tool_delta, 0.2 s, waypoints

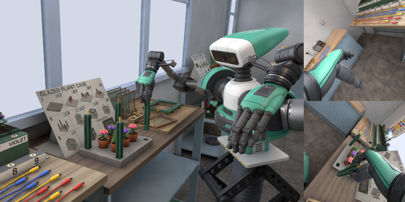R -7 340 1264, 0 100 0, -46 0 -89, 17, tips 15 30 124, 24 61 126, 6 62 126, -10 42 56, -22 42 51. L 238 248 601, 0 100 -1, 81 0 58, 96, tips 15 12 123, 21 -106 124, 4 -106 125, -13 -107 122, -28 -104 102. Base. Camera 550, 1 26 96, 100 -5 0

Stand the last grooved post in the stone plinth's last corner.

R528550513500500500485t502516495i498491497m500492497r500500500l501500500 L499500500499500500500 B500500500
